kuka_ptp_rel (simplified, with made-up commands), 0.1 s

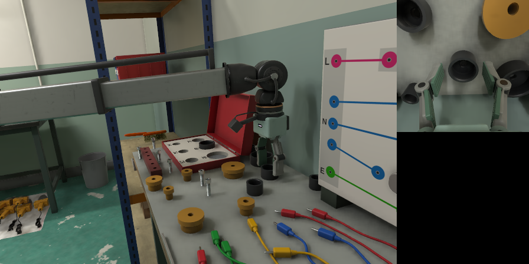R joints 19 92 257 264 0 -92 -18, 978 -316 31, 0 0 -100, 1 100 0, 60. Torso joints 524. Camera 611 -871 310, 30 92 -26, 94 -33 -8

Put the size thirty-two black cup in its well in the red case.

GRIP(20.1)
